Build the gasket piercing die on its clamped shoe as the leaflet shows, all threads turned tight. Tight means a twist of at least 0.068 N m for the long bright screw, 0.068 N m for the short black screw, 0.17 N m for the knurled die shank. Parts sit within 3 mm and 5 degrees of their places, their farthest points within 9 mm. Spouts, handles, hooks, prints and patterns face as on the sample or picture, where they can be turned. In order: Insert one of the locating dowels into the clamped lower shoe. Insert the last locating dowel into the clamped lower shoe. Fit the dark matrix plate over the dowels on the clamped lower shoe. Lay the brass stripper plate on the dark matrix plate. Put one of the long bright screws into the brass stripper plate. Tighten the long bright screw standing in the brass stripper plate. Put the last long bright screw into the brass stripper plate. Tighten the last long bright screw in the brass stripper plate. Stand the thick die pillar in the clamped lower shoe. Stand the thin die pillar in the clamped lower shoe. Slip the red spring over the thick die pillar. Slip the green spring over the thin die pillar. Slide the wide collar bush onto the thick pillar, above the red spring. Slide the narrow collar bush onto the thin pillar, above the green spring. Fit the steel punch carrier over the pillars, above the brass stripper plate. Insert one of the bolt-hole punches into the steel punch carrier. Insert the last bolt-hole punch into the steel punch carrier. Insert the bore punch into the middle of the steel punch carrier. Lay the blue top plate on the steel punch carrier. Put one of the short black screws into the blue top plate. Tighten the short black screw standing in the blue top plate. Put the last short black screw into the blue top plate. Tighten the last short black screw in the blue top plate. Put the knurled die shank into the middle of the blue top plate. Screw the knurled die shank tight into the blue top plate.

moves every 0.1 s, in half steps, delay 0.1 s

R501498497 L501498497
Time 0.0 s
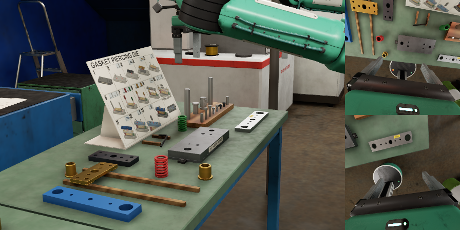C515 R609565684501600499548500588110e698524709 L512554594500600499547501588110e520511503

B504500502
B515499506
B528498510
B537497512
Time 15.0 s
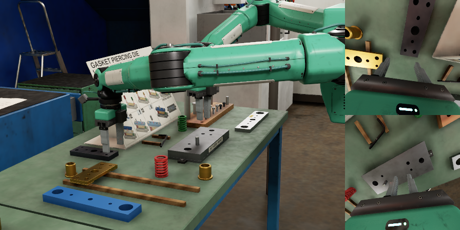C515 R524608624500600500569500572026e583522691 L453620591500600499543500590070e502546514

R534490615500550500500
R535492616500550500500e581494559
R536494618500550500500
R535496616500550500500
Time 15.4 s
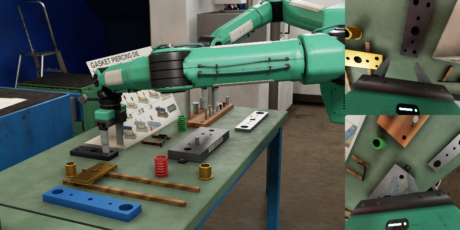C515 R533605654499600500593501536026e602520706 L452621591500600499543501590070e502546514

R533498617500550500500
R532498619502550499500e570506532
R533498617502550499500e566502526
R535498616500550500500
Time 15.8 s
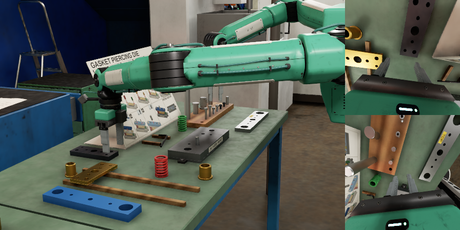C515 R540605680500600500600500498026e620521715 L452621591500600499543501590070e502546514

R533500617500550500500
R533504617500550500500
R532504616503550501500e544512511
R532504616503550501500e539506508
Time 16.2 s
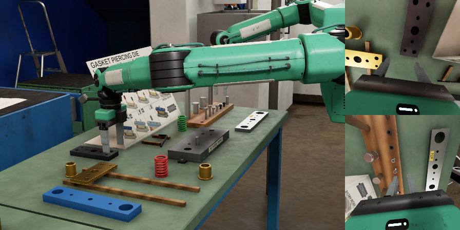C515 R548606707499600499592500460026e636524720 L453621591500600499543501590070e502546514

R532506616500550500500e531510506
R534510615500550500500e521516505
R530512598502544499500e514512503
R523512581503536501500e506508501
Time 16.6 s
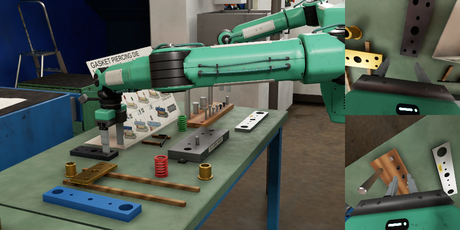C515 R555608733500600500569500428026e645526722 L453621591500600499543501590070e502546514

R515508555501524502500
R508506530500514500500
R505504514502508499500
hold
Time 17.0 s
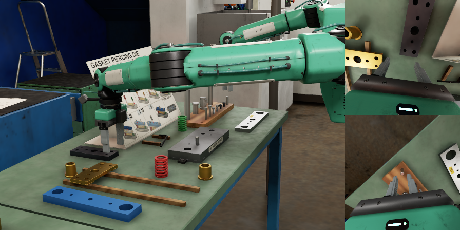C515 R558610744500600500556500417026e646528722 L453621591500600499543501590070e502546514

hold
hold
hold
R501498494
R500496493
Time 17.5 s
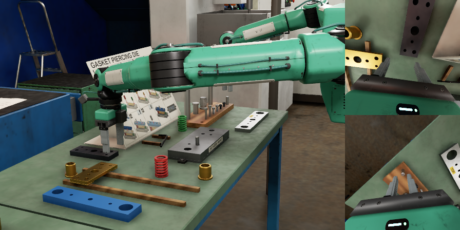C515 R558611745500600500556501417026e646528722 L453621591500600499543501590070e502546514

hold
hold
R502500496
R502514496
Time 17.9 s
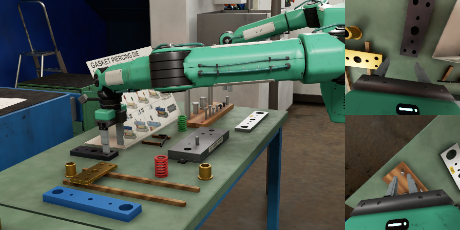C515 R558610744500600501556501417026e646528722 L453621591500600499543501590070e502546514

R501528497500498500500
R501534497
R501534497499500498500
R501526497
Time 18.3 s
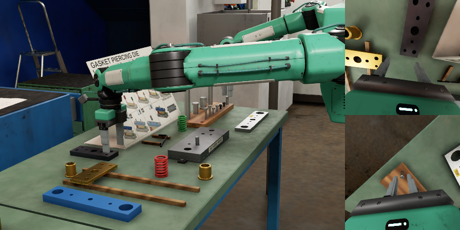C515 R558617744500600500557500418026e645530722 L453621591500600499543501590070e502546514

R502516496
hold
hold
R501496497501500502474
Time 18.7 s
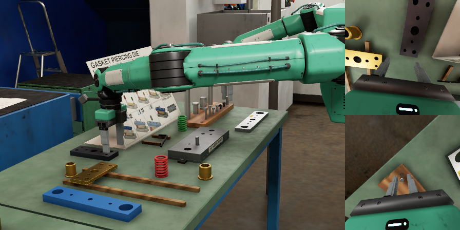C515 R558621744501600500556500417026e643532722 L453621591500600499543501590070e502546514

hold
hold
hold
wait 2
R502478499
